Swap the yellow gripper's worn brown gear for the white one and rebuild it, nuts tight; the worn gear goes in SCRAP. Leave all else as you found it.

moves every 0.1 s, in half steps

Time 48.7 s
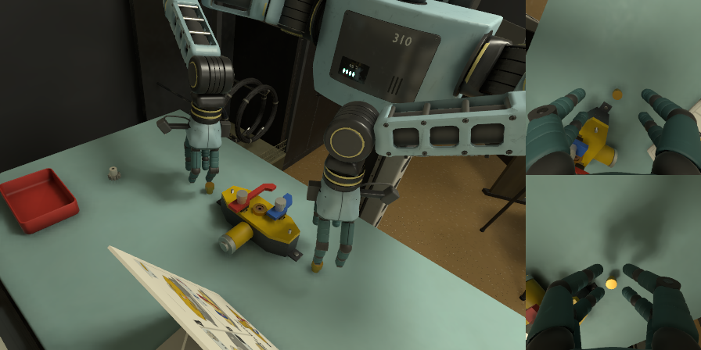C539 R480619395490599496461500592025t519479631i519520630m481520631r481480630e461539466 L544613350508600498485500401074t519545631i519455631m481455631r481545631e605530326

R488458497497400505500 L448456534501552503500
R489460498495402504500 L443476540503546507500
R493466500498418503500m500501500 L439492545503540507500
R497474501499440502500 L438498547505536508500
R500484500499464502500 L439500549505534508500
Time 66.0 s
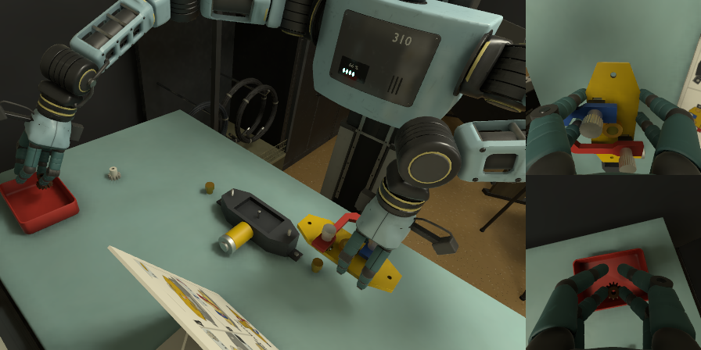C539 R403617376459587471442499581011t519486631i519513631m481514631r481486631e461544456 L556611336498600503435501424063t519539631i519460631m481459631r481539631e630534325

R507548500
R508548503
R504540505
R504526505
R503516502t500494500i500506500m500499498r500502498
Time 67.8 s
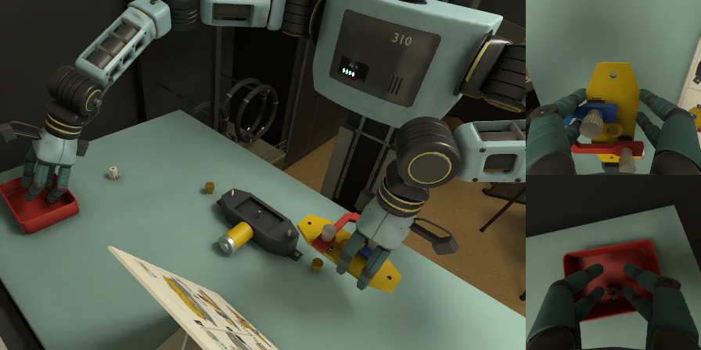C539 R404625376460587471441500581026t519479631i519521631m481521631r481479631e461548455 L556611336498600503435501424063t519539631i519460631m481459631r481539631e630534325

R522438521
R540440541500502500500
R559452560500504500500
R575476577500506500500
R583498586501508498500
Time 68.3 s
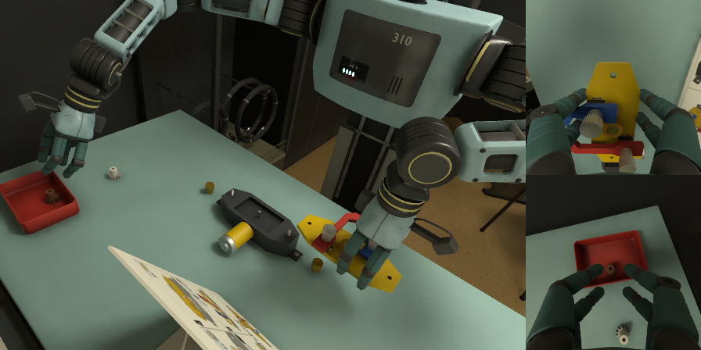C539 R411615384458586471442500582026t519479631i519521631m481521631r481479631e461542470 L556611336498600503435501424063t519539631i519460631m481459631r481539631e630534325

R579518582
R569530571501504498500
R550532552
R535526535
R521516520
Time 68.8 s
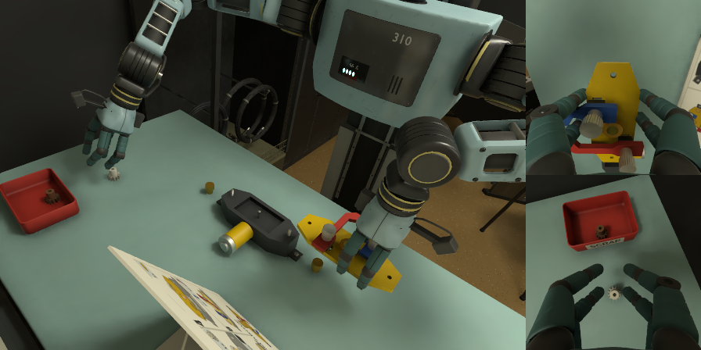C539 R425619399457586472445500583026t519479631i519521631m481521631r481479631e463545485 L556611336498600503435501424063t519539631i519460631m481459631r481539631e630534325

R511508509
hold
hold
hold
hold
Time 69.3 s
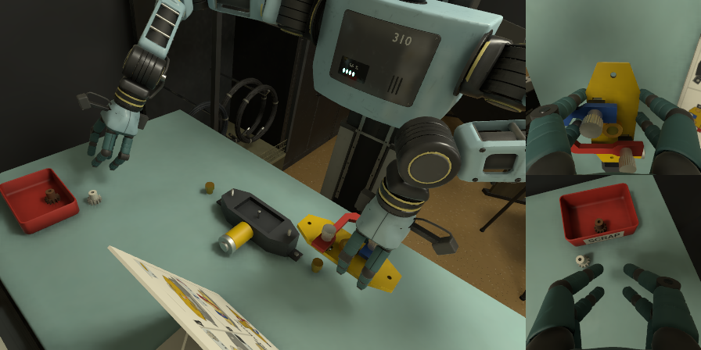C539 R427621400458586472445500584026t519479631i519521631m481521631r481479631e463545486 L556611336498600503435501424063t519539631i519460631m481459631r481539631e630534325

hold
hold
R500498488
R496498472503496499500
R493498446503492499500
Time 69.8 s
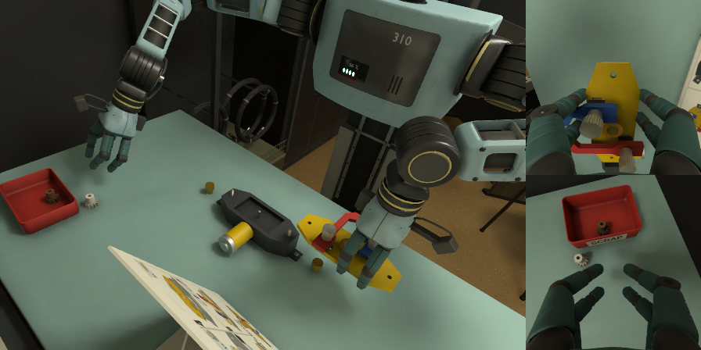C539 R426621397459587473444499583026t519479631i519521631m481521631r481479631e463545484 L556611336498600502435501424063t519539631i519460631m481459631r481539631e630534325

R492498425500488500500
R491498412500486500500
R491498412500486500500
R492496425499488502500
R494498445499490502500
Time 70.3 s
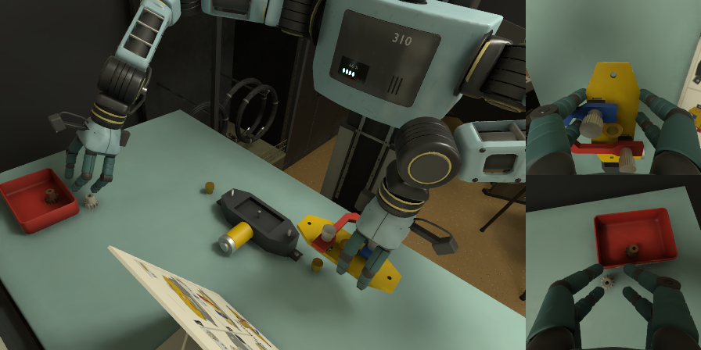C539 R424621380462587470437499578026t519479631i519521631m481521631r481479631e460544467 L556611336498600503435501424063t519539631i519460631m481459631r481539631e630534325

R497498470
R500498488
hold
hold
R502502501497486501500
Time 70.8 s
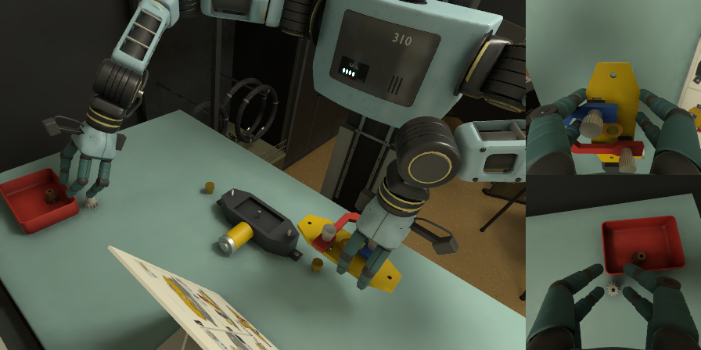C539 R423621376462587468435499576026t519479631i519521631m481521631r481479631e461545464 L556611336498600503435501424063t519539631i519460631m481459631r481539631e630534325

R504506500497470501500
R504514500498460499500
R504520500498462499500
R503524502498474499500
R503524502
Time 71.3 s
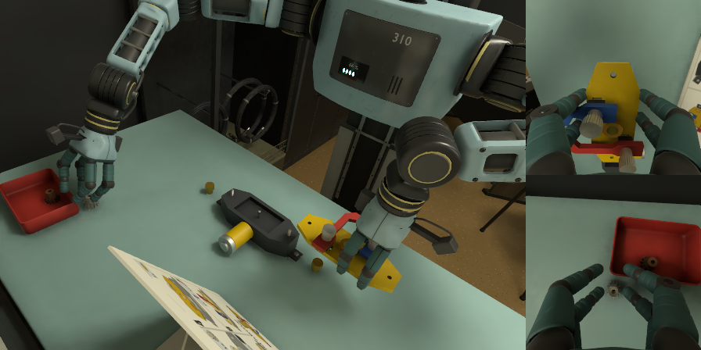C539 R424625376471587459419500558026t519479631i519521631m481521631r481479631e460547466 L556611336498600503435501424063t519539631i519460631m481459631r481539631e630534325

R503520502
R502516501500498500500t500506500i500495500m500496500r500505500
R501508503500496500500
R502502501499492502500t500506500m500496500r500505500
Ri500495500m500496500r500505500
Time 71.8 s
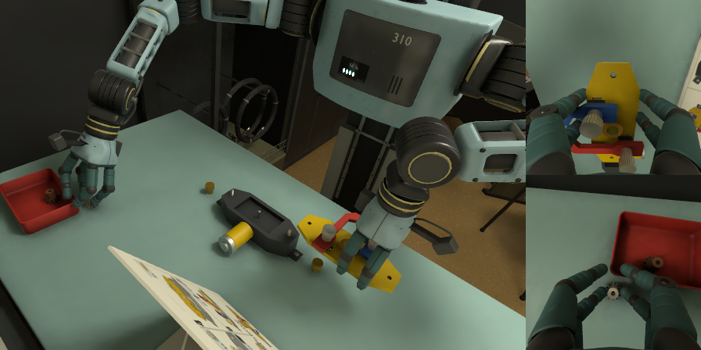C539 R424628376473587458416500555015t519486631i519517631m481517631r481484631e460548466 L556611336498600503435501424063t519539631i519460631m481459631r481539631e630534325

R503498502500498500500i500499500m500499500r500501500
R503498502500502500500t500505498i500494498m500494498r500506498
Rt500500499i500499500m500497500r500501500
R502498501500504500500t500499500
Rm500498501
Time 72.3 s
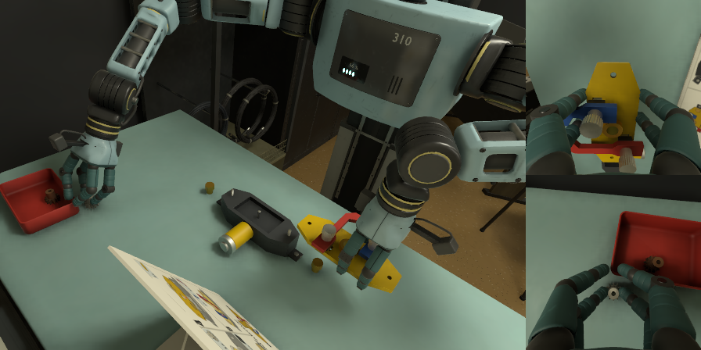C539 R424628376472587458417500556011t519487631i519514631m481515631r481485631e460548466 L556611336498600503435501424063t519539631i519460631m481459631r481539631e630534325

Rr500502500
R501498503500502500500
hold
Rm500498499
Rr500503499
Rm500497499
R503498502
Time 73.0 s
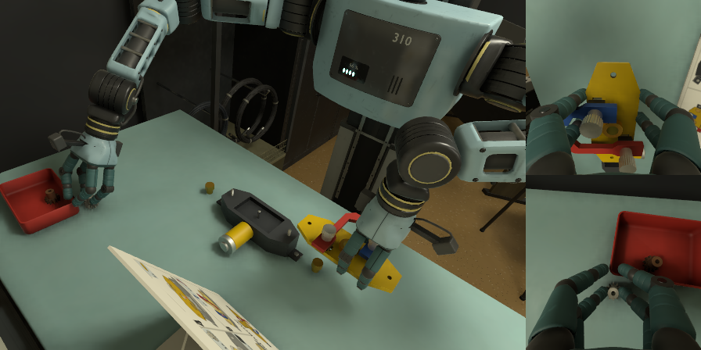C539 R424628376472587459418500557011t519486631i519514631m481514631r481485631e460548466 L556611336498600503435501424063t519539631i519460631m481459631r481539631e630534325

hold
R503494502r500504499
R502488501
R502480501m500497499
R502474501
R502474501m500496499
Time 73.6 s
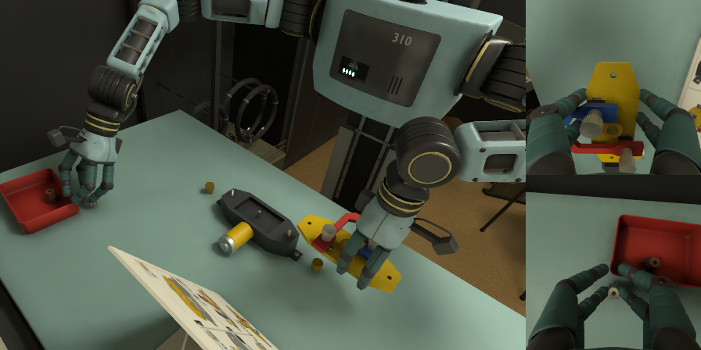C539 R424625376472587459418500557012t519486631i519514631m481514632r481486631e460547467 L556611336498600503435501424063t519539631i519460631m481459631r481539631e630534325

R503480502
R503488502
Rr500504498
Rm500496498
hold
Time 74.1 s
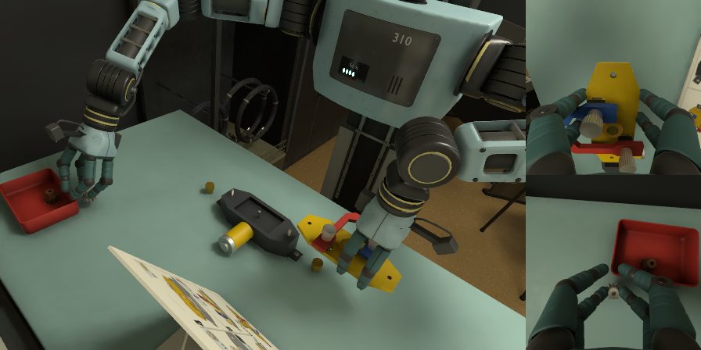C539 R424623376472587459418500557012t519486631i519514631m481514632r481486631e460547467 L556611336498600503435501424063t519539631i519460631m481459631r481539631e630534325

hold
R519492500m500495498
R540486499502500501500r500505498e501484498
R570478496502498501500
R596472493502494501500r500505499
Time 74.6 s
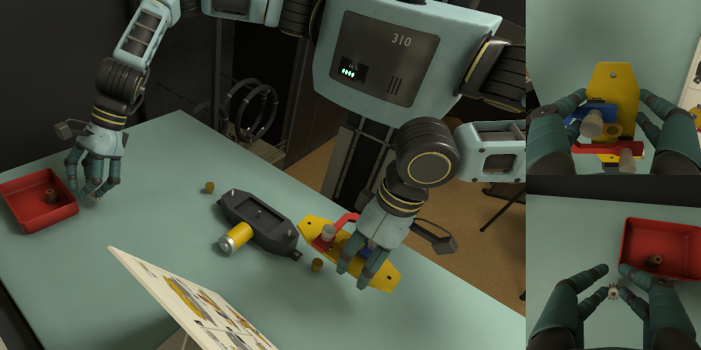C539 R430621375472587459418500557012t519486631i519514631m481514631r481486631e461545468 L556611336498600503435501424063t519539631i519460631m481459631r481539631e631534325

R613468492500492500500
R620466492500492500500
R622466493500494500500
R623466491500492500500
R621470490m500495499 L502496501501500503500
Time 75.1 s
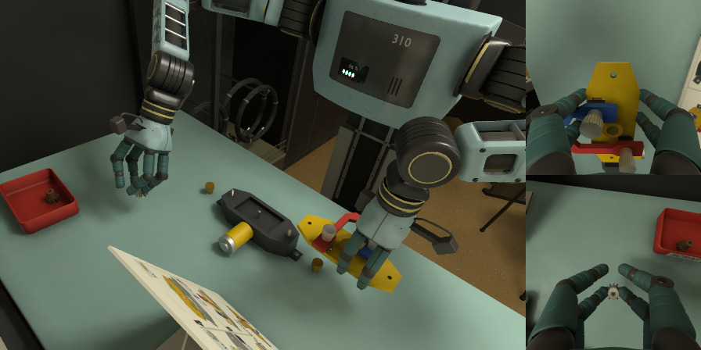C539 R455614373473586458415499552012t519486631i519514631m481514631r481486631e461542469 L556611336498600503435501424063t519539631i519460631m481459631r481539631e631534325

R620478492501492498500
R617486493501494498500r500506498e502484459
R617494493501494498500
R615498493501494498500
R615500493501494498500m500494498
